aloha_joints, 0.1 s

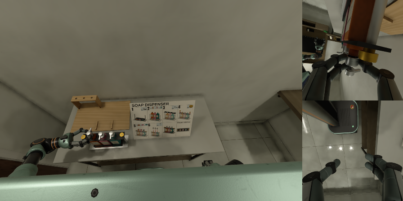R joints -58 31 134 17 -72 22, 129 -303 958, 0 0 -100, 100 0 0, 60, tips 0 -39 145, 12 38 146, -12 38 146. L joints 1 37 42 119 -97 151, 363 358 986, 28 -94 -17, 94 31 -15, 22, tips 0 21 145, 12 -21 146, -12 -15 146. Torso joints 935. Base. Camera 122 -3 1685, 56 -3 -83, -5 -100 0
[0.013, 0.637, 0.741, 2.085, -1.695, 2.629, 0.18, 0.000, 0.021, 0.145, 0.012, -0.021, 0.146, -0.012, -0.015, 0.146, -1.012, 0.549, 2.334, 0.290, -1.265, 0.389, 0.47, 0.000, -0.039, 0.145, 0.012, 0.038, 0.146, -0.012, 0.038, 0.146, 0.935, 0.000, 0.000, 0.000]

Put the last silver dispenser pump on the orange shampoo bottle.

[-0.033, 0.661, 0.827, 2.126, -1.667, 2.670, 0.06, 0.000, 0.006, 0.139, 0.012, -0.001, 0.138, -0.012, -0.013, 0.145, -1.013, 0.550, 2.334, 0.290, -1.264, 0.389, 0.48, 0.000, -0.039, 0.145, 0.012, 0.039, 0.147, -0.012, 0.039, 0.147, 0.935, 0.000, 0.000, 0.000]
